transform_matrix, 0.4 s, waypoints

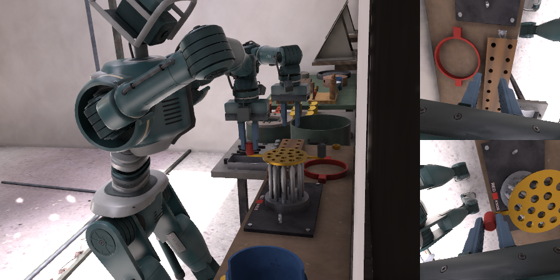R 317 3 179, 1 1 -100, 100 0 1, 21. L 392 253 171, 0 1 -100, -99 14 0, 30. Base. Camera 585 -1039 540, -33 90 -30, 94 32 -8
right matrix: -0.003 1.000 0.006 0.317 1.000 0.003 0.008 0.003 0.008 0.006 -1.000 0.179; gripper: 0.021
left matrix: -0.136 -0.991 -0.001 0.392 -0.991 0.136 0.006 0.253 -0.005 0.002 -1.000 0.171; gripper: 0.030
base: 0.000 0.000 0.000

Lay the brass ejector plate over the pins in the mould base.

right matrix: -0.003 0.999 0.040 0.317 1.000 0.003 0.008 0.003 0.007 0.040 -0.999 0.117; gripper: 0.000
left matrix: -0.136 -0.991 -0.001 0.391 -0.991 0.136 0.006 0.253 -0.006 0.001 -1.000 0.171
